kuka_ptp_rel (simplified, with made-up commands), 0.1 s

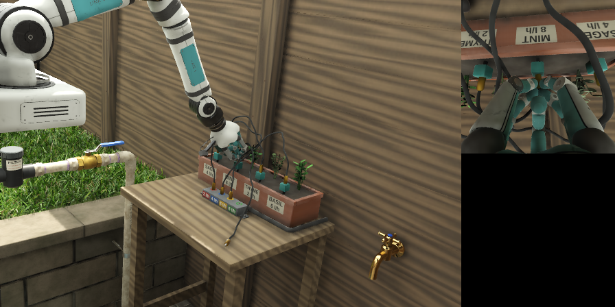R joints -4 60 92 14 -16 -43, 782 32 952, 69 -2 -72, 62 53 58, 13, tips 0 -15 147, 15 -3 147, 4 6 141, 13 -17 93, -6 -2 142. Torso joints 864. Camera -270 -1042 1432, 65 69 -31, 75 -66 10

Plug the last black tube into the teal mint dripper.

GRIP(14.4)
SET_thumb({thumb_x 0.0, thumb_y 0.9, thumb_z -1.1})
SET_index({index_x -2.1, index_y -1.2, index_z -1.1})
